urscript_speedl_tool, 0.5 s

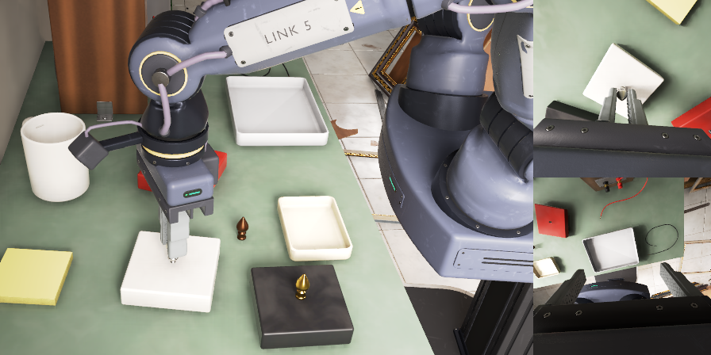R 0 205 961, 0 100 0, 0 0 100, 110. L -64 461 512, 0 100 0, -44 0 90, 15. Camera 1320, 5 58 81, 100 -9 0

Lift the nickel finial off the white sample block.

speedl(in_tool([0.000, 0.000, 0.000, 0.00, 0.00, 0.00]), a=5) # right
rq_move(0) # right
speedl(in_tool([0.000, -0.001, 0.000, 0.00, 0.00, -1.71]), a=5) # left
rq_move(228) # left
